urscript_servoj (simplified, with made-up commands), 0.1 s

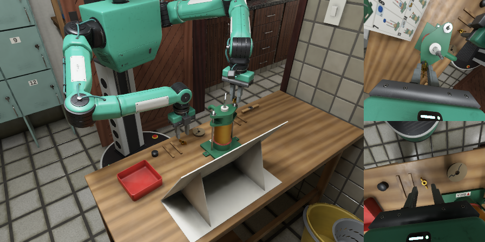R joints 69 32 -88 104 -109 85 -96, 531 -101 60, 0 1 -100, 21 98 1, 36. L joints 103 15 -110 74 -73 78 -29, 686 53 233, 1 -1 -100, -99 -12 -1, 17. Torso joints 630. Base. Camera 1154 -720 768, -57 57 -59, 72 69 -3
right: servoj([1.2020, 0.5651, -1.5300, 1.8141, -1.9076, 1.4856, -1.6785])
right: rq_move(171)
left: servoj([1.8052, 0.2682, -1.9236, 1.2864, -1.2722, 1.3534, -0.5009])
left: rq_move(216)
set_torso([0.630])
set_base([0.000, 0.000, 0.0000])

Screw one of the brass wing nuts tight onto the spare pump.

left: servoj([1.7976, 0.2685, -1.9265, 1.2867, -1.2778, 1.3461, -0.5005])
left: rq_move(233)
set_base([0.000, 0.000, -0.0003])
